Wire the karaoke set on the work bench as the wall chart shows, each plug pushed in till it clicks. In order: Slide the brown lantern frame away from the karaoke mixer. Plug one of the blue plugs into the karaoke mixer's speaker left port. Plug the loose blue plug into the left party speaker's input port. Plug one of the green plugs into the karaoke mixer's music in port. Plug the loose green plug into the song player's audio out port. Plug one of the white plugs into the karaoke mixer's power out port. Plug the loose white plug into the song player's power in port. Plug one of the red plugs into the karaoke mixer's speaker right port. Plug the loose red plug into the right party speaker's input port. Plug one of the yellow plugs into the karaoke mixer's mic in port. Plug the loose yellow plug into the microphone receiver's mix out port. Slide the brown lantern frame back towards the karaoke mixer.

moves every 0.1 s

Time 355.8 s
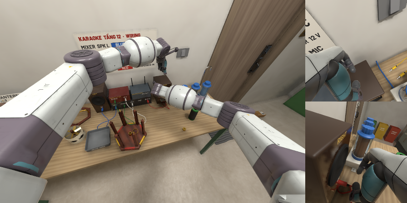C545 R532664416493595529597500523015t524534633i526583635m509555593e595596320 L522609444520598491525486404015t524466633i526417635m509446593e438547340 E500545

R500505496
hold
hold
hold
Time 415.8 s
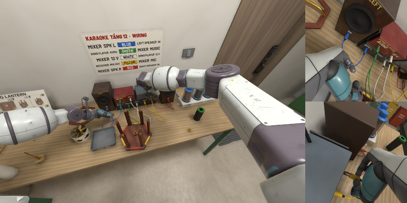C545 R496657412472596507595526518000t525544632i527571635m509556578e570561338 L427654367591540513540429442015t524467633i526417635m509446593e335563256 E500545

R497500511
R497500512
R497500512
R497500513
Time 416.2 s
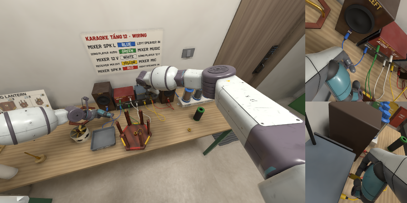C545 R495657416472596507595526518000t524544632i527571635m509556578e567562339 L427654367591540513540429442015t524467633i526417635m509446593e335563256 E500545

R496500514
R496500513
R497499510
Rt504513494i503487493
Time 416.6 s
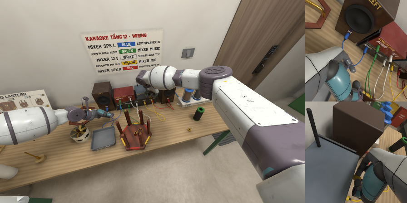C545 R494657419472596507595526518000t522544632i527572635m509556578e565563339 L427654367591540513540429442015t524467633i526417635m509446593e335564257 E500545

hold
hold
R498500507
R498500506t504509496i500490495e497496501
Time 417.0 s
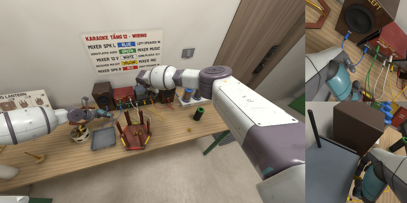C545 R494657419472596507595526518000t521545632i529572635m509556578e564562339 L427654367591540513540429442015t524467633i526417635m509446593e335563256 E500545

R499500504t504507497i500492496
R499500502t504505498i500494497
R499500499500500500500t504504498i501495497
R499500498t504503499
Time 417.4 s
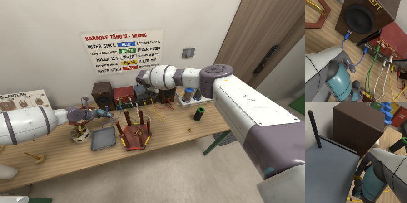C545 R494657419472596508595526518000t522544632i527572635m509556578e565561339 L427654367591540513540429442015t524467633i526417635m509446593e335563256 E500545

R500501496t503502499i501496498
Rt502502499
R500500497t501502499i500497498
Ri500497499
